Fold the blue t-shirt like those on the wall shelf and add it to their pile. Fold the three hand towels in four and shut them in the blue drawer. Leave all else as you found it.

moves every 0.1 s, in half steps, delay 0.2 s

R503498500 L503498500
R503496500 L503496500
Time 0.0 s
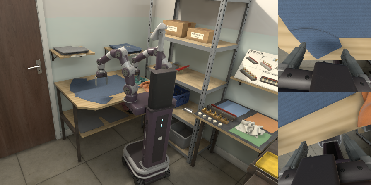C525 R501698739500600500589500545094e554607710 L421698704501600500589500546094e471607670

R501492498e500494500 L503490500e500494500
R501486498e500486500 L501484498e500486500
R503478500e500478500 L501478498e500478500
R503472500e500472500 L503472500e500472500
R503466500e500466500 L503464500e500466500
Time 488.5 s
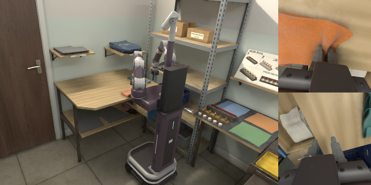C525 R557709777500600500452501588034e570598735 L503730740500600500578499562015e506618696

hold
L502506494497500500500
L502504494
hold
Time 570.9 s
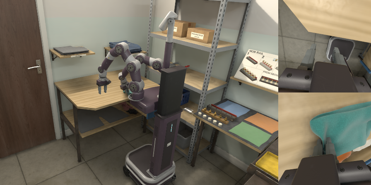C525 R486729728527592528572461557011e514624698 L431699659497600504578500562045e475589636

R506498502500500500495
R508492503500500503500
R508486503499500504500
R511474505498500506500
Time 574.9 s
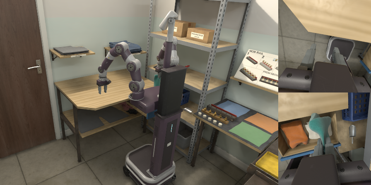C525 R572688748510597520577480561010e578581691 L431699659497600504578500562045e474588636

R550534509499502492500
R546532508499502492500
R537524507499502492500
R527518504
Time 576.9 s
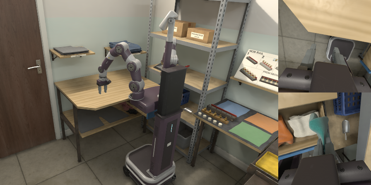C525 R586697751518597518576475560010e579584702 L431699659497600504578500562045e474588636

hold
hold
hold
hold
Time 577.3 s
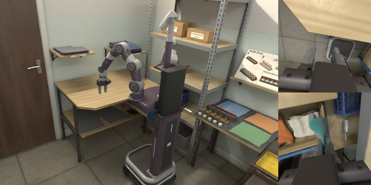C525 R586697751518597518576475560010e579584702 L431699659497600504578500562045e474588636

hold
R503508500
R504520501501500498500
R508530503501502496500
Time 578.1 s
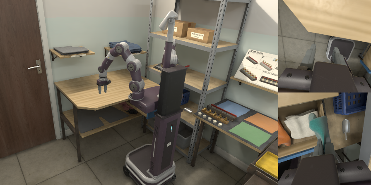C525 R588706752521596517575473560010e578590708 L431699659497600504578500562045e474588636

R511528505501500496500
R509528504499502494500e499522526 Le500502500
R508528503
R500528500501500496500
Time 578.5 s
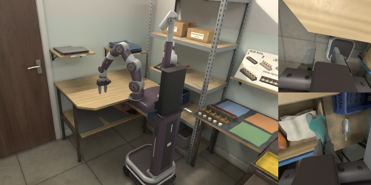C525 R590713753524596516575472560010e578595714 L431699659497600504578500562045e474588636

R495526494503500495500
R490522490503500495500
R487522488503500495500
R483526486
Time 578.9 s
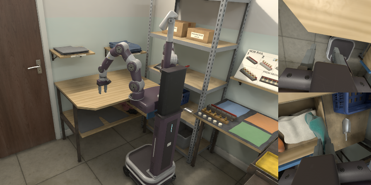C525 R589720752527595517574468559010e576601715 L431698659497600504578500562045e474589636

R482526484504500498500
R480526483504500498500
R480526480504500498500
R480528480
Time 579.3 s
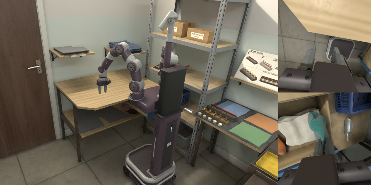C525 R585725749529594518574466558010e573606714 L431699659497600504578500562045e474589636

R478528482502500497500
R480528483
R480526483
R481526482503500500500
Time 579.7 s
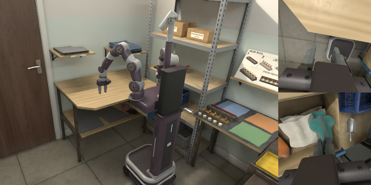C525 R580731745531593520573464558010e569612713 L431699659497600504578500562045e474589636

R483526483
R485522487501500498500
R490514490
R495506494
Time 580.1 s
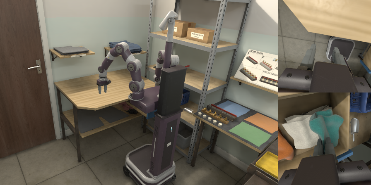C525 R576737742531593520573463557010e566617712 L431699659497600504578500562045e474589636

hold
hold
hold
R498504496501500498500
R491510491e488510503 Le500502500
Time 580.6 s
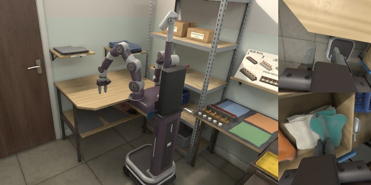C525 R576738741531593520573463558010e565618712 L431699659497600504578500562045e474589636

R485516487504500498500e479516505
R482520484e475520504
R480524483e472520505
R481524482501498498500
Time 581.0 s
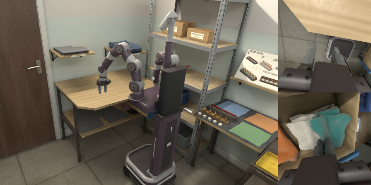C525 R573741739533592522572461557010e562621712 L431699659497600504578500562045e475589636

R481524482
R482524484501500498500
R483524486e475524504
R485524487503500500500e474522506
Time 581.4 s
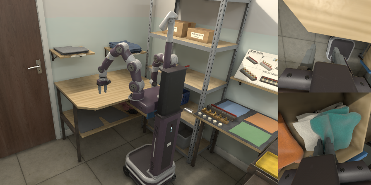C525 R568747736534592522572460557010e556626712 L431699659497600504578500562045e475589636

R487524488
R488522489501500498500
R491520489501500498500
R491520491e479520502
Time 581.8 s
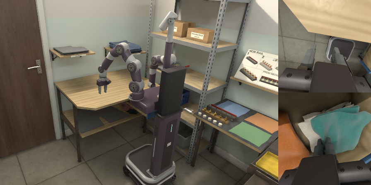C525 R565752733534591523571459557010e551631713 L431699659497600504578500562045e475589636

R493516493503500500500
R493510495
R498504496501500498500
hold
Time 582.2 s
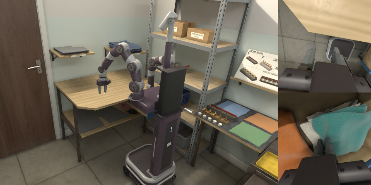C525 R563756732535590524571457556010e548635712 L431699659497600504578500562045e475589636

R503500500500500500500
hold
hold
R500500497
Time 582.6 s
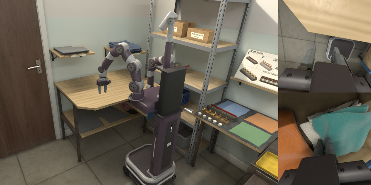C525 R563756732535590524571457556010e547635713 L431699659497600504578500562045e475589636

R496504495
R496506495
R496504495499500502510
R495500494
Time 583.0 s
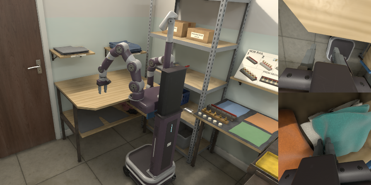C525 R563757731536590524571457556010e546636712 L431699659497600504578500562045e475589636

R495498494499500502500
R495496494
R495496494499500502513
R493494493
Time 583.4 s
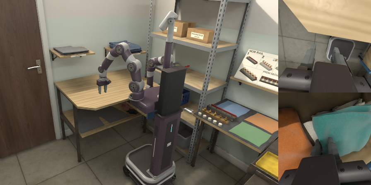C525 R561757730535591523571458556020e546635711 L431699659497600504578500562045e475589636

R493494493499500502510
R495494494
R495492494499500502503
R495482494498500503500
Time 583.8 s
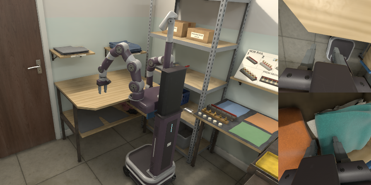C525 R560756729534591523571459557043e545634711 L431699659497600504578500562045e475589636

R495472494497500505500
R495464494495500507500
R496460495494500505500
R501456498493500507500
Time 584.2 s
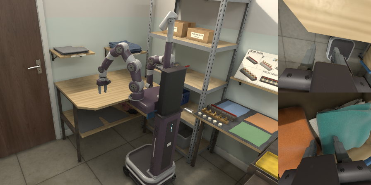C525 R558750727531593521573463558046e546628710 L431699659497600504578500562045e475589636

R509452501493502507500
R518448506490502510500
R526446511489500509500
R531446512487500511500
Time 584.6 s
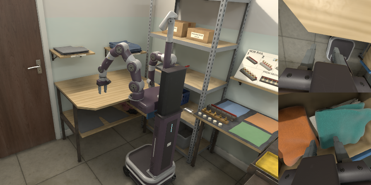C525 R559740728525596515575471559046e552617711 L431699659497600504578500562045e475589636

R531446512487502511500
R530446514487502511500
R530450514487502508500
R521468508492500504500
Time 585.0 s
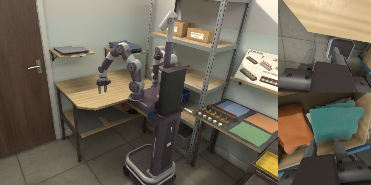C525 R565729731517598507577482561046e561604716 L431699659497600504578500562045e475589636

R510490503497500500500
R503498500
hold
R503500500500500500494
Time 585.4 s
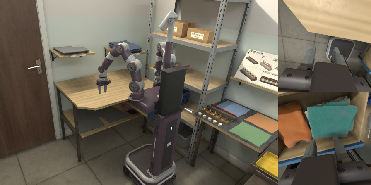C525 R568725732515599503578486562046e563599719 L431699659497600504578500562045e475589636

R517510504501500498500
R532520510501500496488
R549532518500502493500
R561540521500502493488
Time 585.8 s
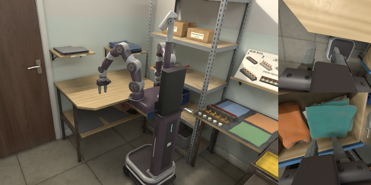C525 R571727733516599503577485562028e565602720 L431699659497600504578500562045e475589636

R567542523501502491500
R565542522501500491497
R552542517500500493500
R539542511
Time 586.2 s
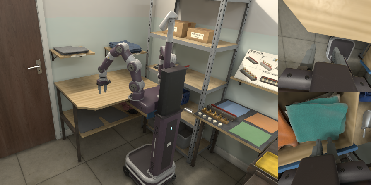C525 R583736738522598503577481561013e572611726 L431699659497600504578500562045e475589636

R527542504501502496500
R520540502
R516540502e508542516
R514538500501500498500e508538513 Le498500499
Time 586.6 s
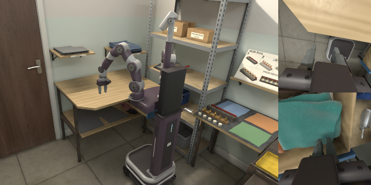C525 R590746739524597502577480560013e576621729 L431699659497600504578500562045e475589636

R510534500e506534509
R507530500e503530502 Le499496502
R503528500e502528504
R501526498500500500500e500526500 Le500498500
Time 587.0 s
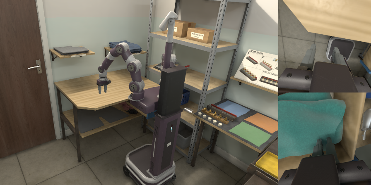C525 R592754740525597502577479560013e578629731 L431698659497600504578500562045e475589636

R501526498
R502522501
R501516506
R499510512
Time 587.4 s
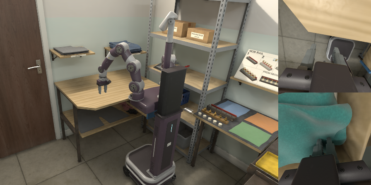C525 R592759740525597502577479560013e578634732 L431699659497600504578500562045e475589636

R497508515
R496506519500500500497
R495504521500500500509
R497504522
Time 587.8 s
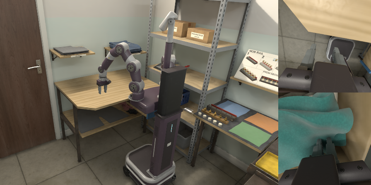C525 R591760742525597501577479560011e577635734 L431699659497600504578500562045e475589636

R497504522
R496502519
R497496518
R497488515
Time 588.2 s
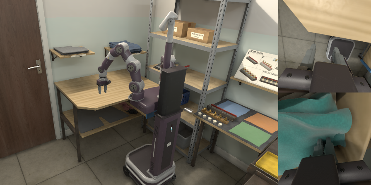C525 R590760746525597501577479560012e576635737 L431699659497600504578500562045e475589636

R499474509
R498462503
R497454500
R495452497500500500504
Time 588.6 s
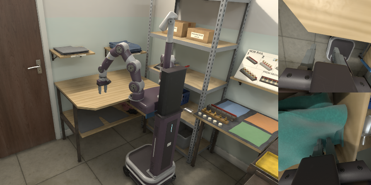C525 R590755748525597502577479560012e576630737 L431699659497600504578500562045e475589636

R485450487
R474448479502500501506
R465446470
R457446464501500498506
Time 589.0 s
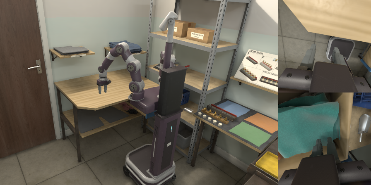C525 R585743746525597503577479560022e573620734 L431699659497600504578500562045e475589636

R452446463501500498500
R454448462
R465458470
R476470478499500502500
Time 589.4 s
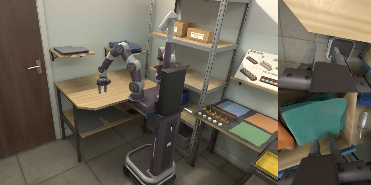C525 R577734739526597504576477560028e565610725 L431699659497600504578500562045e475589636

R488484489
R496494495500500500503
hold
hold
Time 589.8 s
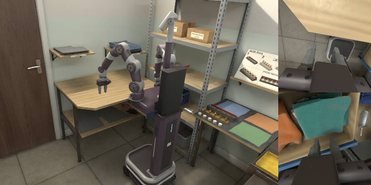C525 R573730736526597504576477560029e563606722 L431699659497600504578500562045e475589636

hold
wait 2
R499500502 B498500500
R495500507 B496500500
R494498508 B494500500
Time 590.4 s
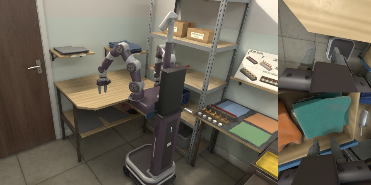C525 R573730736526597504576477560031e563606722 L431699659497600504578500562045e475589636

R492498511 B492500500
R490498515 B490500501
R487498518 B488500501
R486500520 B487500500
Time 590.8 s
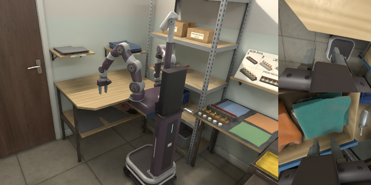C525 R573730737526597504576477560031e563606722 L433699656497600504578500562045e477589633

R482500522 B485500500
R481498523 B485500501
R483498524 B484500501
R481500526 B484500501
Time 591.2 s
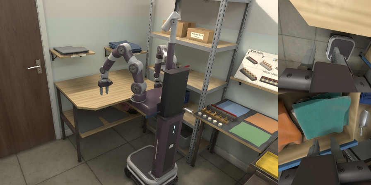C525 R573730737526597504576477560031e564606720 L436699652497600504578500562045e481589628

R481500526 B483500500
R481498526 B484500500
R481498526 B484500501
R484498523 B485500501
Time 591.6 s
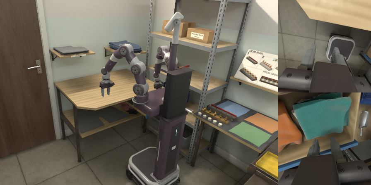C525 R573730737526597504576477561031e566608717 L441699646497600504578500562045e485589623

R483500520 B485500500
R486498520 B487500500
R487498518 B489500501
R488498516 B490500501
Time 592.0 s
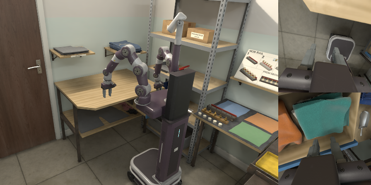C525 R573730737526597504576477561031e568609714 L444699641497600504578500562045e489589618

R492500511 B492500500
R495498507 B494500500
R497498505 B496500500
hold
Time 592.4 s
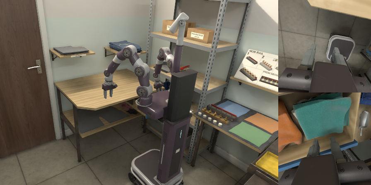C525 R573730737526597504576477561031e569609712 L447699638497600504578500563045e491589615

hold
hold
R487502491495500507504
R472504480492500514511
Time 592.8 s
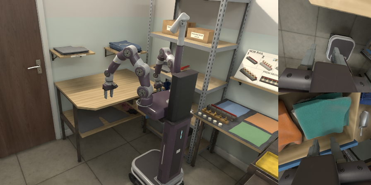C525 R573730737526597504576477561031e569610711 L447699637497600504578500563045e491589615

R458508470488500521500
R446512462485500524504
R442518461486500527500
R444520462486500527503
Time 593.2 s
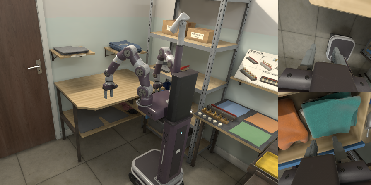C525 R566731732516599498578489562046e568610712 L447699637497600504578500563045e491589615

R446522462487500525500
R450524464490502525500
R459520471492502521500
R472512480494500515500
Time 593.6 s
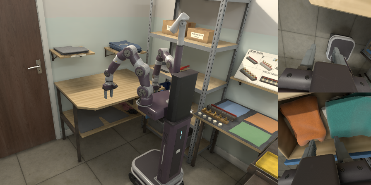C525 R554736725499599488578508562049e565613713 L447699637497600504578500563045e491589615

R485504490
R495500497499500504500
hold
hold
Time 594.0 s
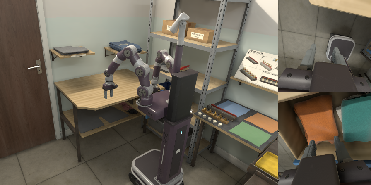C525 R549739721490598485577517561049e564615713 L447699637497600504578500563045e491589615

R503522500499500504500
R505546503497502508500
R505556506499502509500
R504554508499500509500
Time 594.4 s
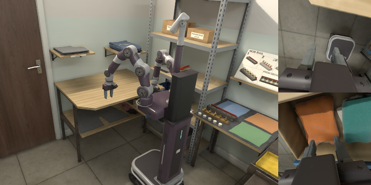C525 R549742721488598485577519561049e565620715 L447699637497600504578500563045e491589615

R505554506500500510500
R505552506500502510500
R505546503500502507500
R503538502499500504500
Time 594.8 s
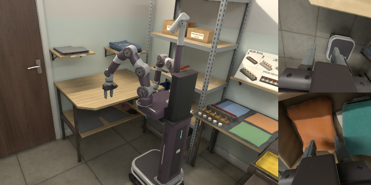C525 R550754723482597483576525560049e568632719 L447699637497600504578500563045e491589615

R502532501
R500526500
R501524498
R500524500502500501496
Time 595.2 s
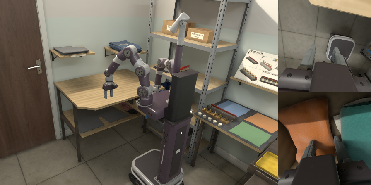C525 R550762723479596482575527560049e568639720 L447699637497600504578500563045e491589615

R501520498499502502500
R500512497498500503494
R498510496497500505500
R495510494495500507492
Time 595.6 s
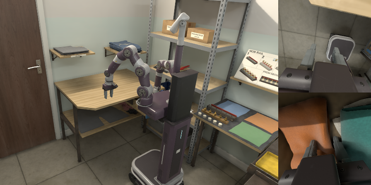C525 R550766724478596482575528559042e569643721 L447698637497600504578500563045e491589615

R493510493494500508500
R493508493493500507496
R493508490491500509500
R493508490493500510493
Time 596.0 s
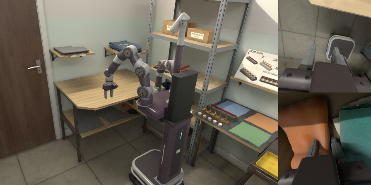C525 R550766723474594480574533559031e570644722 L447699637497600504578500563045e491589615

R491508489494500508500
R491506491497500505494
R491506491
R494504491499500502490
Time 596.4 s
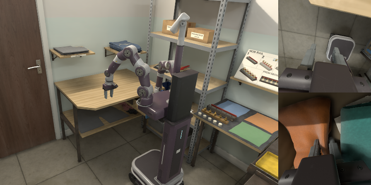C525 R549766722470592476573538557021e572645722 L447698637497600504578500563045e491589615

R494502491499500502490
R496504492498500499492
R497504493
R499506492500500500494
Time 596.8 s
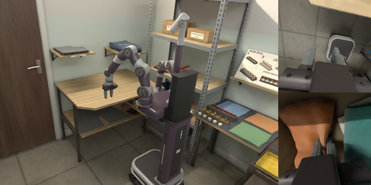C525 R547765722468592476572540557012e571645722 L447699637497600504578500563045e491589615

R497504493500500500494
R500502493501500498495
R497494490501500498495
R494484488502500497495
